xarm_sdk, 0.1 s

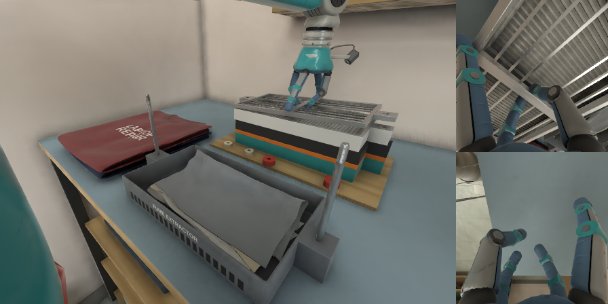R 398 -115 229, 0 0 -100, 80 -61 0, 20, tips 0 -20 123, 75 0 122, 0 14 124, -32 0 123. L 625 308 122, 0 0 -100, 10 -99 0, 9, tips 0 5 123, 93 0 112, 0 -18 125, -96 0 108. Base. Head 47 27. Camera 140 67 252, 61 65 -45, 73 -68 0
right.set_servo_cartesian([398.0, -115.2, 229.2, 179.9, -0.2, 52.7])
right.set_gripper_position(135)
right.move_thumb(0.0, -19.6, 123.2)
right.move_index(75.4, 0.0, 122.0)
right.move_middle(0.0, 13.9, 123.6)
right.move_ring(-31.7, 0.0, 123.1)
left.set_servo_cartesian([624.9, 308.4, 122.0, -180.0, 0.3, 5.8])
left.set_gripper_position(62)
left.move_thumb(0.0, 4.6, 122.9)
left.move_index(92.5, 0.0, 111.8)
left.move_middle(0.0, -18.0, 125.1)
left.move_ring(-96.0, 0.0, 108.2)
base.move(0.0, 0.0, 0.0)
head.move(47.0, 26.9)

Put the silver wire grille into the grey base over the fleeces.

right.set_servo_cartesian([397.8, -115.2, 229.2, 179.9, -0.2, 52.7])
right.set_gripper_position(139)
right.move_thumb(0.0, -19.7, 123.1)
right.move_index(75.0, 0.0, 122.2)
right.move_middle(0.0, 14.0, 123.3)
right.move_ring(-31.6, 0.0, 123.1)
left.set_servo_cartesian([625.2, 307.8, 124.9, -180.0, 0.3, 5.8])
left.set_gripper_position(0)
left.move_thumb(0.0, -4.1, 117.5)
left.move_index(96.5, 0.0, 107.9)
left.move_middle(0.0, -6.9, 120.6)
left.move_ring(-95.4, 0.0, 108.9)
base.move(0.1, 0.0, 0.0)
head.move(46.8, 27.0)
